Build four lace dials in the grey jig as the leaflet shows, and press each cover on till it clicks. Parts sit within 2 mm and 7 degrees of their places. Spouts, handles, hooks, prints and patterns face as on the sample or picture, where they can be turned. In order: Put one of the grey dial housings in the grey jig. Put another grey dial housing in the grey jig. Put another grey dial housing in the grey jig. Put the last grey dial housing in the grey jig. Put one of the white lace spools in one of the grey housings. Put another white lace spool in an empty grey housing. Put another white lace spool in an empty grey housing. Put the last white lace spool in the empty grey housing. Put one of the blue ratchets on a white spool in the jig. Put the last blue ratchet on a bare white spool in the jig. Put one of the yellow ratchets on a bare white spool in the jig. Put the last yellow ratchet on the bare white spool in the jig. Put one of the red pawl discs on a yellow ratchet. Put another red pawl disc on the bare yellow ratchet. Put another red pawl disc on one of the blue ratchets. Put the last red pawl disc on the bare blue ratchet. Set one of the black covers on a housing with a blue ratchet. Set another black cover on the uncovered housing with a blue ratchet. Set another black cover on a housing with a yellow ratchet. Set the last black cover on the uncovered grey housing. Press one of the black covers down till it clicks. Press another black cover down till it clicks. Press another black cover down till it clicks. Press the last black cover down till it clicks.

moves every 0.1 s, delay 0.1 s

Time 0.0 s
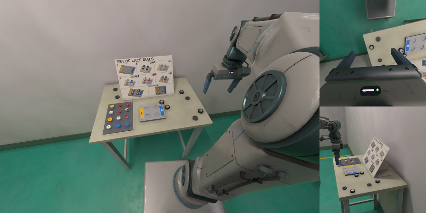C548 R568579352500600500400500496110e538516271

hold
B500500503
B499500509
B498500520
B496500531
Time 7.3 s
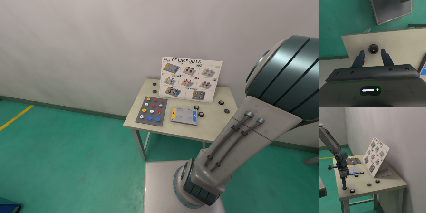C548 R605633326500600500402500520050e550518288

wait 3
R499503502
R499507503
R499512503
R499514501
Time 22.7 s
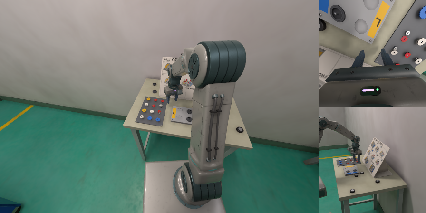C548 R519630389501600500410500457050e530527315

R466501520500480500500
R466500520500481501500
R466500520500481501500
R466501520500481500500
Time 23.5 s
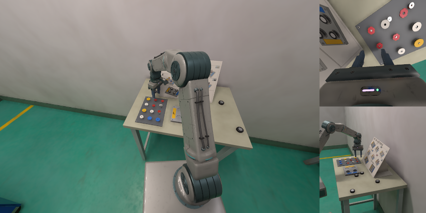C548 R491630407501600500447500415050e521540332

R486502534500480500500
R497502537500481500500
R505503534500483501500
R509506528500486501500
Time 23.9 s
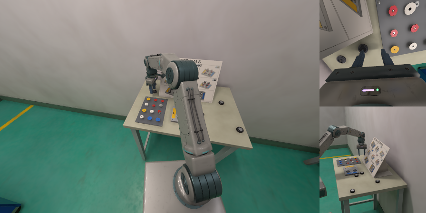C548 R489631422500600499472500404050e520552343

R507507517501490500500
R503508508
R501506502
R501504500
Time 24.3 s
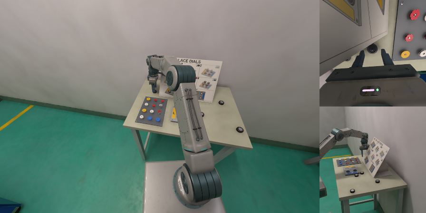C548 R490634426500600500481500402050e521556347

hold
hold
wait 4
R500503500
R500506501
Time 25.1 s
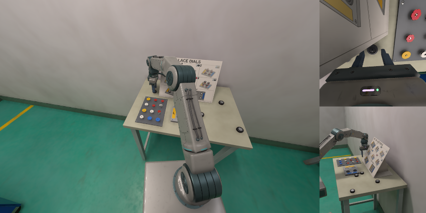C548 R490634426500600500480500402050e521556347

R500509501
R500509500
R500508500
R500506500
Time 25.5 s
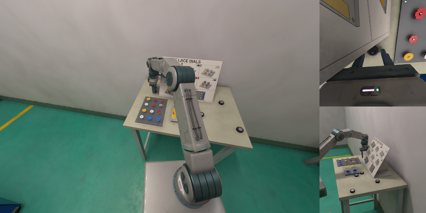C548 R490638426500600500480500402050e520558348

R500504500
R500502500
hold
hold
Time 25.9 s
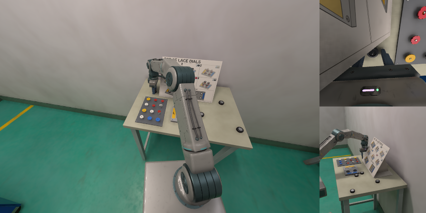C548 R490640427500600500480500402050e520558348

hold
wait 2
R500500500500500500482
hold
hold
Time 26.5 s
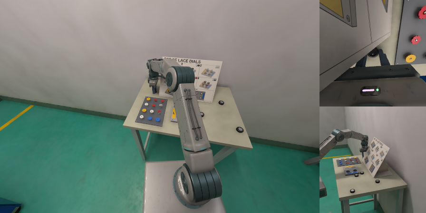C548 R490640427500600500480500402036e520558348

hold
R500497500
R500492500
R499486497500502500500
R497481491500505500500
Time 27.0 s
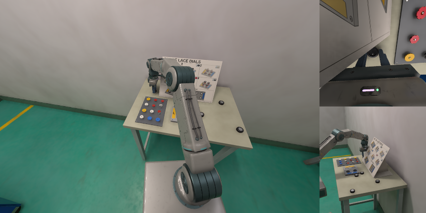C548 R490637426500600500479500402036e520557347

R497481482500510500500
R499484473500515500500
R503489468500518500500
R509494466499519500500
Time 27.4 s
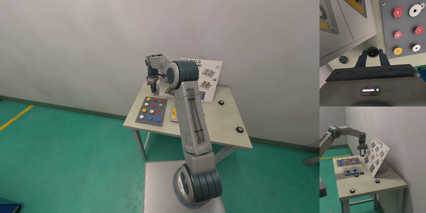C548 R490630416500600501461501408036e521546339

R515498467499520501500
R519499469500520501500
R522499470500520500500
R523500471500520500500
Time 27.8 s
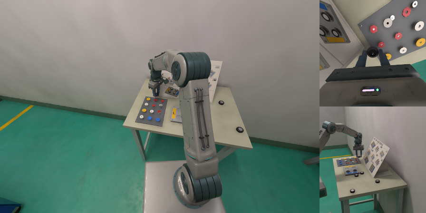C548 R497630403500600500436500423036e524536328

R523500471500520500500
R523499471499520500500
R523499471499519500500
R523499471500519500500
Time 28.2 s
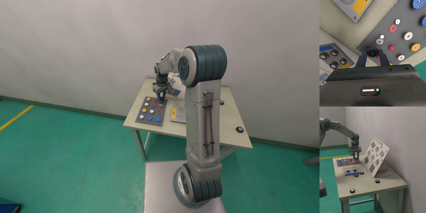C548 R506630391500600500417500444036e527529317

R523499471500520500500
R523499471500520500500
R523500471499520500500
R523499471499520500500
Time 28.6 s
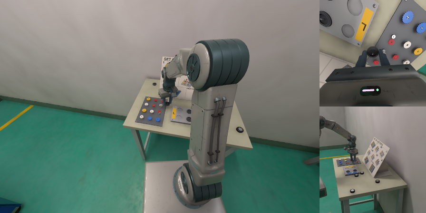C548 R516630378500600500404500471036e530523307

R522499471500520500500
R522500471500519500500
R523501471500519500500
R523502471499520500500
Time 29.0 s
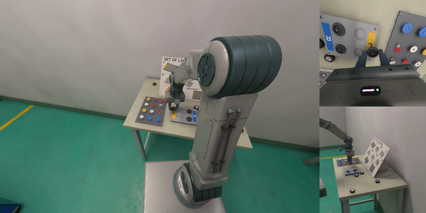C548 R525630366499600501400499499036e532519296

R520505475499518500500
R516509480500513499500
R510511488500508499500
R504510494
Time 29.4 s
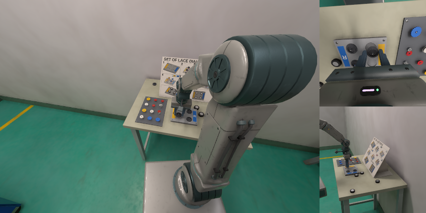C548 R532633358500600500402500519036e534518291

R501507499
R500504500500500500500
hold
hold
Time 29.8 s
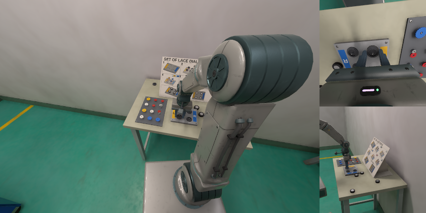C548 R532635357500600500402500520036e534518292

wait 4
R500502500
R500505500
R500506500
R500504500
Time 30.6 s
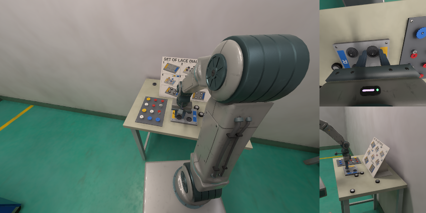C548 R532637357500600500402500520036e534519293

R500502500
R500502500
hold
hold
hold
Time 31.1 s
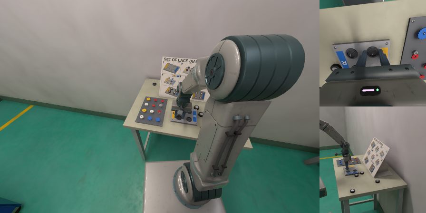C548 R532638357500600500402500520036e534519294

hold
hold
R500500500500500500514
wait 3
R500496501
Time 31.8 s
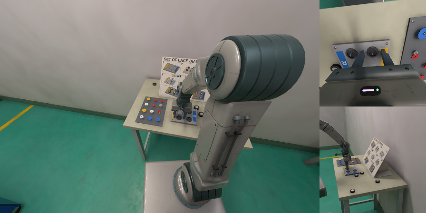C548 R532638357500600500402500520050e534519294

R499489502
R494483508501502500500
R486482518502503499500
R477486530503505498500
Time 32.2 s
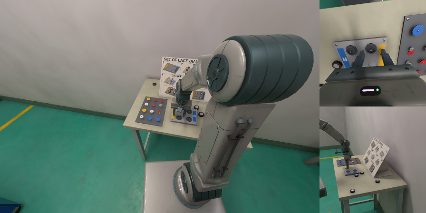C548 R529632361500600502402500522050e533518292

R470493539504507498500
R466498544504508498500
R464500546505507498500
R464500545505507498500
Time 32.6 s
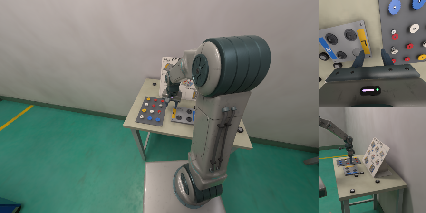C548 R516630378504600507405502532050e527522304

R465500544505507498500
R466501545505508498500
R465501546505508498500
R465500545505507497500
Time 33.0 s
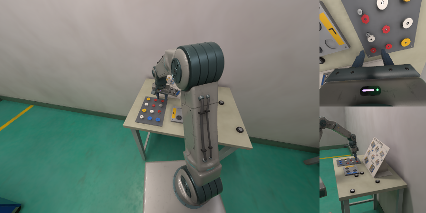C548 R501630397508599512410502543050e518530317

R466500545506507497500
R468500546506507498500
R473500549506507498500
R481500552505507498500
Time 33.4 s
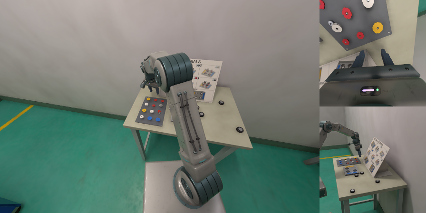C548 R488629417514597518415502552050e507542329

R490501554505507498500
R500501556505508498500
R506500557506508498500
R508501552505506498500
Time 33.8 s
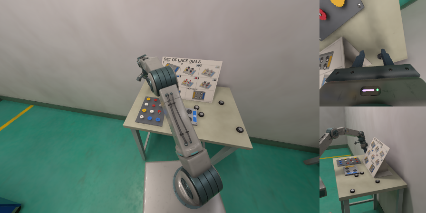C548 R487630440519596522421501562050e502562344

R508504544505505498500
R505506530504504499500
R502508515
R501506505
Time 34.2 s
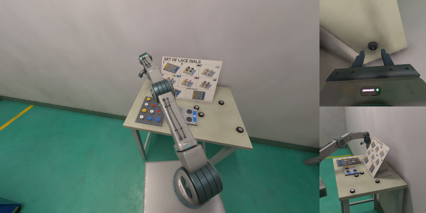C548 R490633453522594525425500566050e503581354

R501504502
hold
hold
hold
